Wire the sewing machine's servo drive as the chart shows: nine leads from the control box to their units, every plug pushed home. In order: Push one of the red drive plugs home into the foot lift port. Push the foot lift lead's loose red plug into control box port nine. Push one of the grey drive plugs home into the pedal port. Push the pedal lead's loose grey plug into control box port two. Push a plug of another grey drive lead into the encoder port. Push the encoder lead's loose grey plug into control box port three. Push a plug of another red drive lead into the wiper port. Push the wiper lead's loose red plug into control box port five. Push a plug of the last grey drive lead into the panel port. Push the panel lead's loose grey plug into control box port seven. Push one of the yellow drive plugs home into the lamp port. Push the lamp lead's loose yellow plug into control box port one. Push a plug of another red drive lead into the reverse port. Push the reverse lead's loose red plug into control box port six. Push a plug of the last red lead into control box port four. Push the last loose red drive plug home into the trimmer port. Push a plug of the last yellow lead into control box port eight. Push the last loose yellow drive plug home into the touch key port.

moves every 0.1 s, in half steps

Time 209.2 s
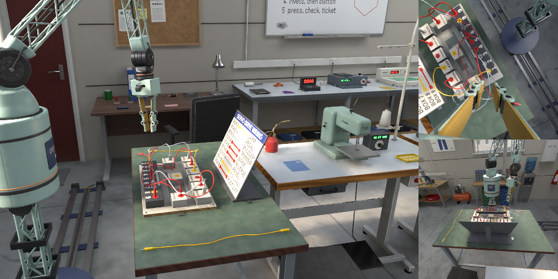C519 R423631670506600493410508543027e397432660

R471508542496538506500
R472506540498538508500
R475506542501536510500
R476508540501536512500
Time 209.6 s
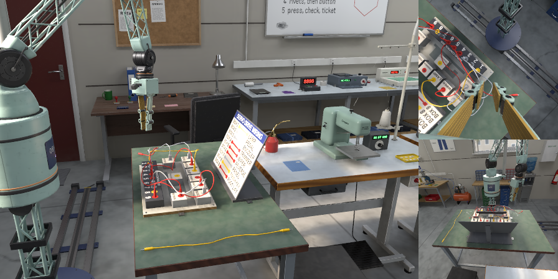C519 R416632681497599489428506569027e394435667

R478510541501536512500
R479512543501536514500
R479512543503536516500
R479516543503534518500
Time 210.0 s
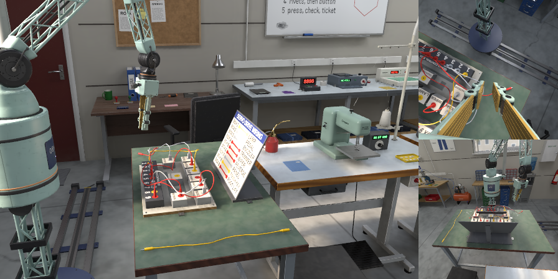C519 R411635690486598490449501586027e396440671

R478518539505534520500
R480522539505534520500
R480524537505534520500
R480528537505534522500
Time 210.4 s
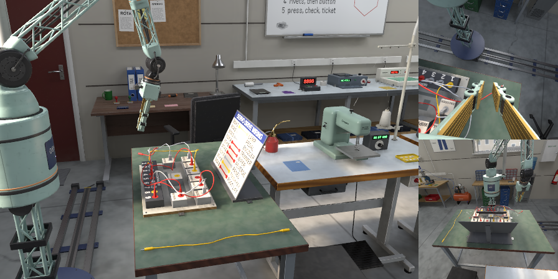C519 R406639699471596496472495596027e401447674

R482530535505534522500
R486534531505534522500
R488538531505534522500
R492540527505534522500
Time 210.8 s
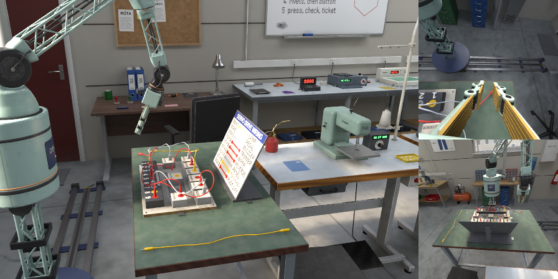C519 R402646707457590506498492600027e409458676

R495542524505534520500
R499544522503534520500
R503548520503534522500
R507552516503534522500
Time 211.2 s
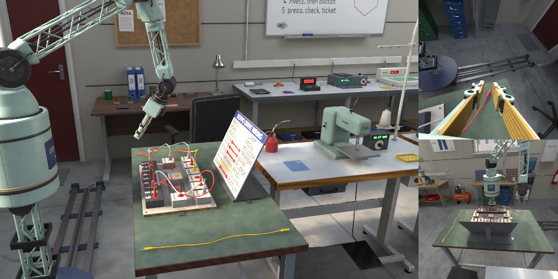C519 R401655713447583518523493597027e420472676

R511554511503534522500
R513558511503532522500
R511564509503530520500
R508564507503524516500
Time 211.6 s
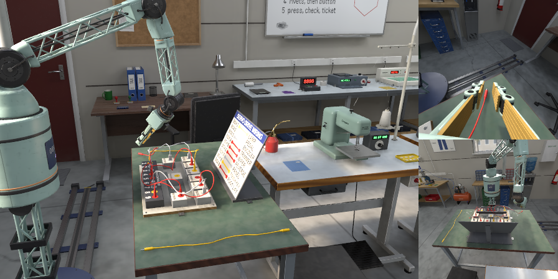C519 R402668716440574532545498589027e431490674

R502548502502514508500
R500532500500506502500
R498516498500504500500
hold
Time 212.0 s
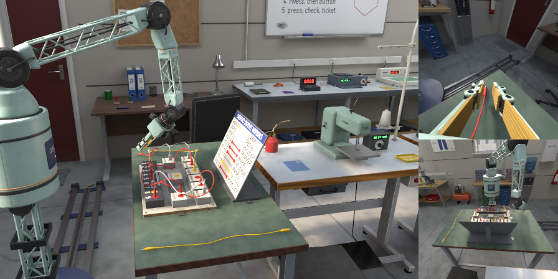C519 R402675717439570536551500586027e435500674

hold
hold
hold
R500510494500500500493
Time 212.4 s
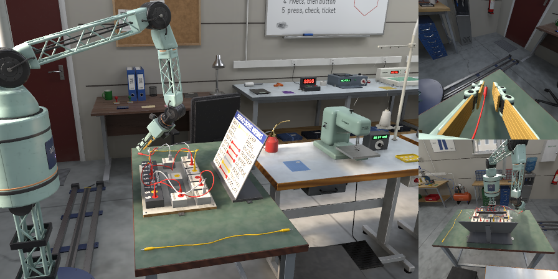C519 R402675717439571536551500586027e435500673

R499520490
R502530492
R502530494
R500522496
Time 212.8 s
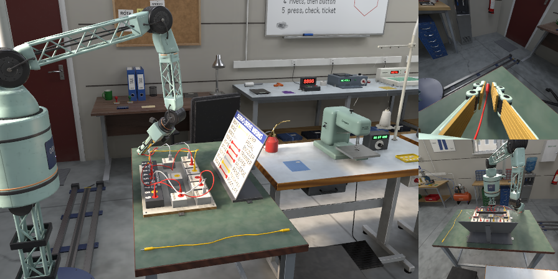C519 R402681715439570536551500586020e437505673

R502512500
hold
hold
R502504500500500498490
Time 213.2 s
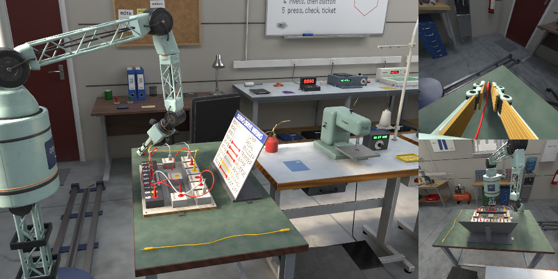C519 R402681715439570536551500586020e438506673

R502504500500500498490
R502504500500500498490
R500504502500500498489
hold
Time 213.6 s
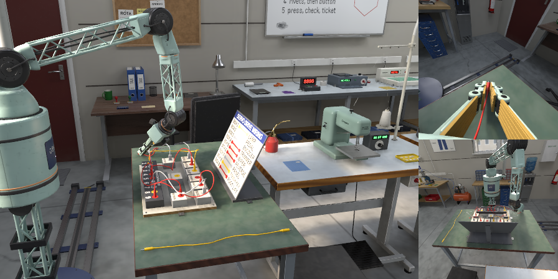C519 R402682715439570536551500586011e438506673

hold
hold
hold
R502490502
R504472502498502496500
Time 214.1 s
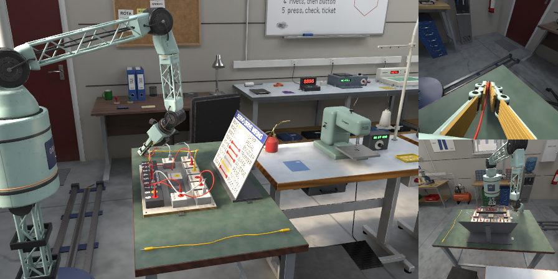C519 R403682715439571536551500586010e437505673

R508440496495502490500
R513414489493500482500
R523404481489500477500
R528404472486502475500
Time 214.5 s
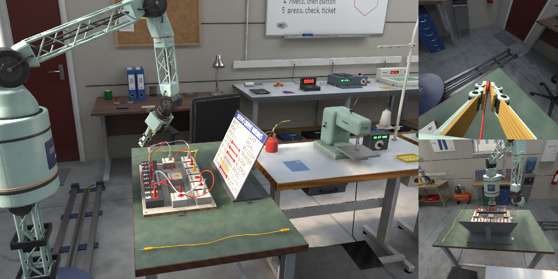C519 R405668713447577536553497585010e430483670

R536410462486502473500
R543414449486502473500
R548420439486502471500
R552428433486502471500
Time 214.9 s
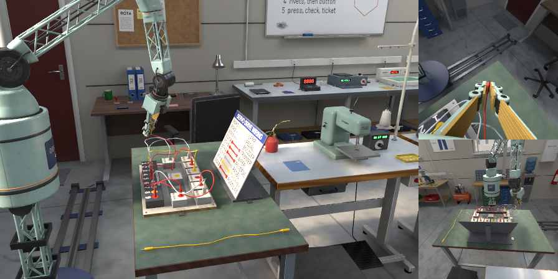C519 R414648704466589531555492583010e419456661

R555438424484502469500
R557448418482502469500
R559456412480502469500
R559464410480504469500
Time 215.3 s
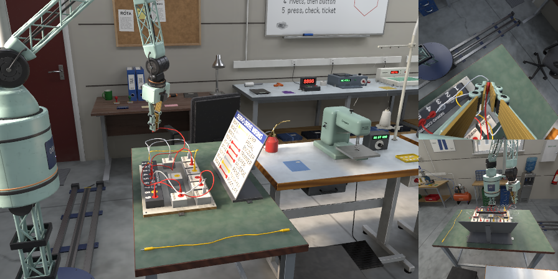C519 R427634685489597522554487583010e411438650

R558474408480504469500
R558484404478504469500
R562492404476504469500
R562500402476504469500
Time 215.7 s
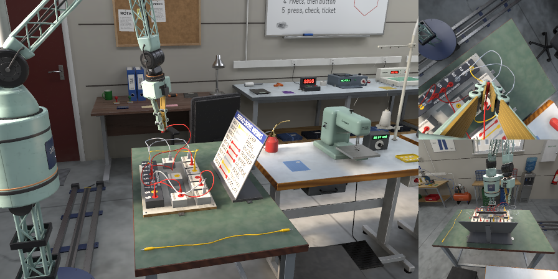C519 R441629666510599510554486583010e407431643

R562508402476504469500
R564508406476504469500
R564512406474504472500
R568514408474504474500
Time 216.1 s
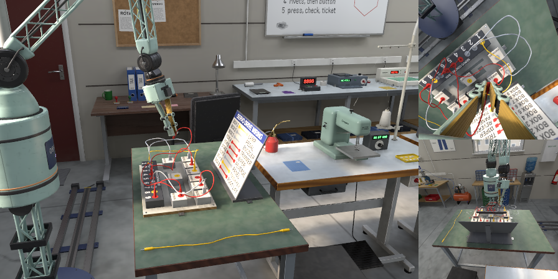C519 R453629648527596497553487584010e411433639

R571522411474504474500
R573528417472504472500
R571540423470504470500
R568554432470504470500
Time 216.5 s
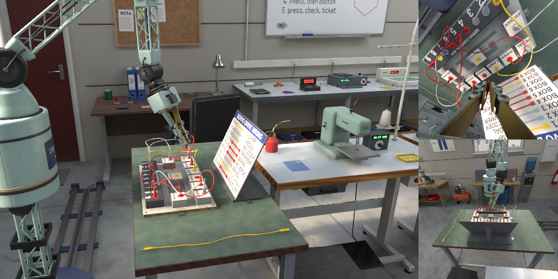C519 R470635627545587479553493584010e422444640

R553572453472502474500
R534584474477502477500
R521586489481502479500
R508584496485500485500
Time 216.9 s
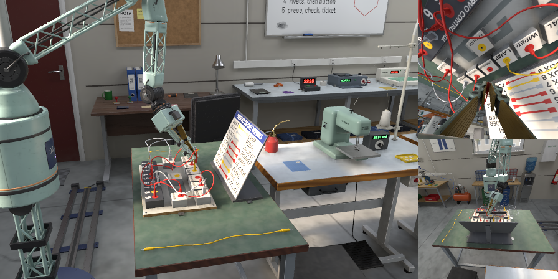C519 R479651620556575465554499584010e435470651

R502570500491500491500
R498550502496500494500
R500530502
R500516502
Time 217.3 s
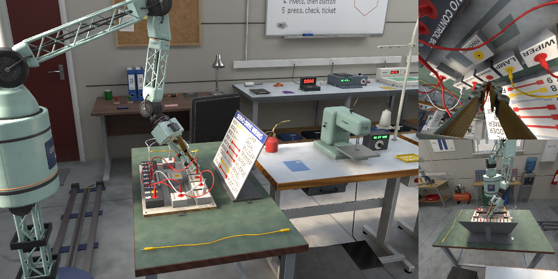C519 R479662620560570461554500584010e439486659

R500506500
R498502500
hold
hold
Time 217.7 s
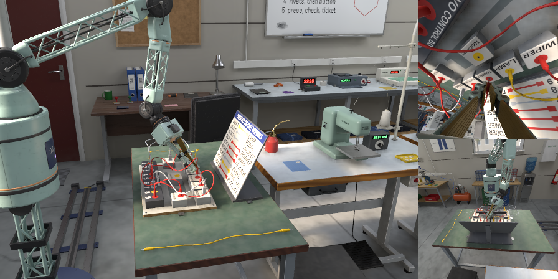C519 R479663620560571462554500584010e440487658

R500506500498500502500
R502510502496500502500
R500512502
R500510502
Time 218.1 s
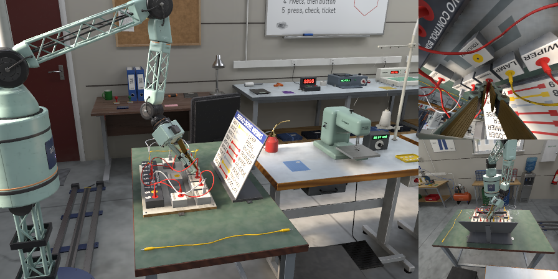C519 R479665620559570460554502584010e440488659

R500510500
R500512500
R500514500
R500518500
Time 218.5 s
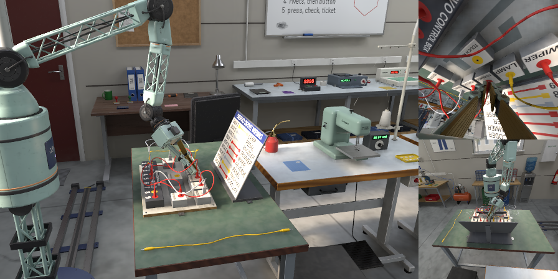C519 R479667620560569460554501584010e440490660

R502520500
R502522500
R502520500
R500514500
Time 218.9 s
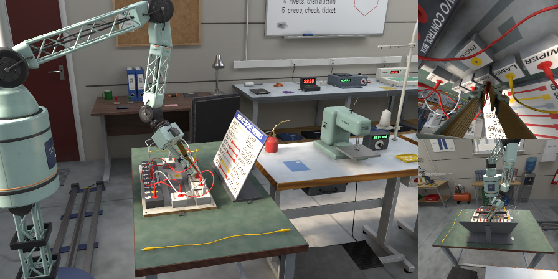C519 R479668620560569460554501584010e440493661

R500506498
R500498498
hold
hold
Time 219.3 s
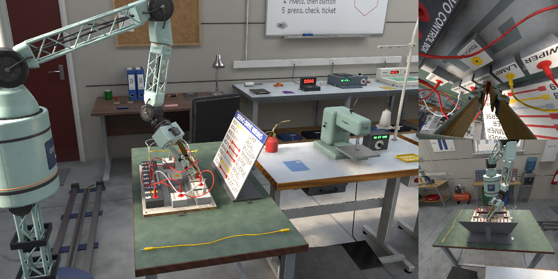C519 R479668620559571461554501584010e441491660

R498498500
hold
R498498500498500500510
hold
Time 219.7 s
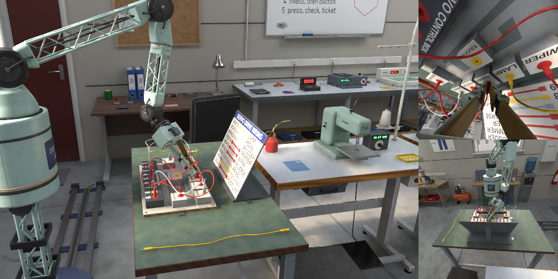C519 R479668620559570461554502584010e440491660

hold
R500498500
hold
R496494502
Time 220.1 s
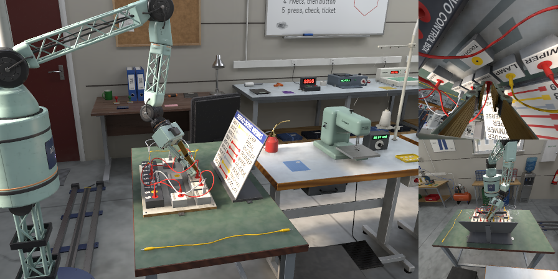C519 R479667620559570460554502584020e440491660

R489486509
R471466520
R456446531502502500506
R440430538506506502500
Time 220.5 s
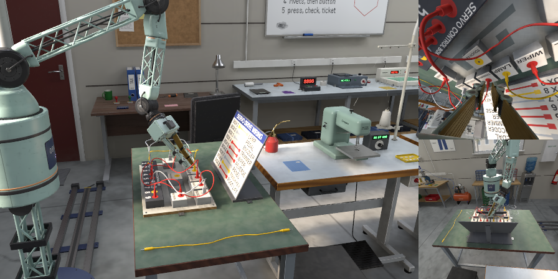C519 R472658625559571461554500584025e435484664

R438426540512512503500
R450434533518520505500
R465446520524526507500
R488456503527530508500
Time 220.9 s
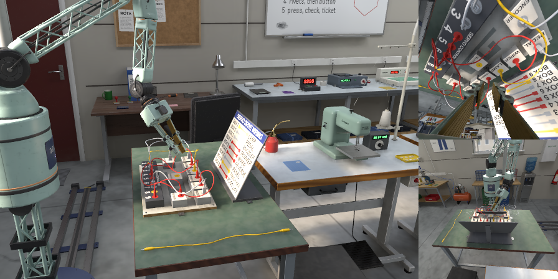C519 R462645631552577464566490574026e422464665

R505462490525530509500
R525468478525530509500
R538472468527530508500
R548472459527530508500
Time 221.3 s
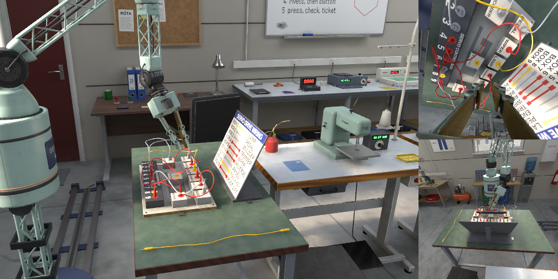C519 R468638626540586469581482555026e422450649

R553476455526530506500
R559480452526530504500
R559482448526528502500
R559486446526528502500
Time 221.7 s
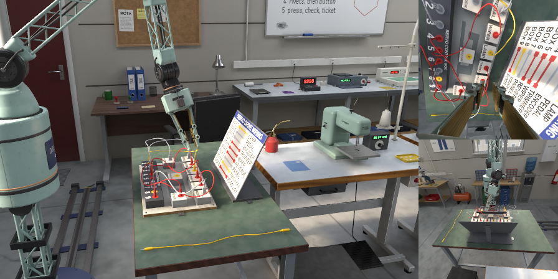C519 R480634615531592478592477532026e426442627

R561488446526528500500
R563490444526528498500
R563492442526528498500
R565496442528528496500
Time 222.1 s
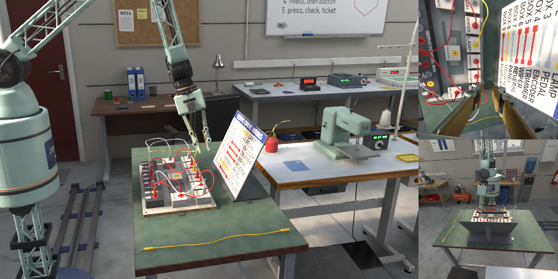C519 R491633605527595488596474509026e430441608

R565498442528526496500
R564500440528526494500
R568500440528526494500
R568506438528526492500
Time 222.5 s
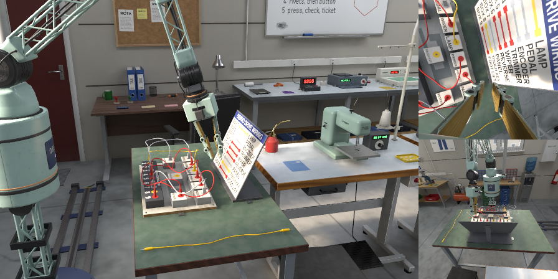C519 R505634590529596503594472481026e435444589

R568508438528526492500
R568510436525526488500
R566514436525526488500
R564518436527526486500
